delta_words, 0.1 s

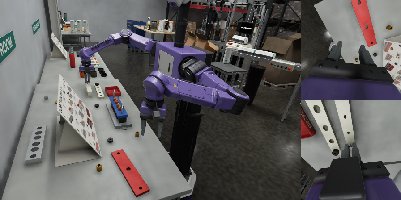R -441 557 1406, 0 100 0, -93 0 -37, 12. L 39 456 641, 0 100 0, -99 0 12, 54. Base. Camera 635, 3 44 90, 100 -8 0

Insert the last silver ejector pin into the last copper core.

R right 1 up 30 close 12 L right 0 B500500500
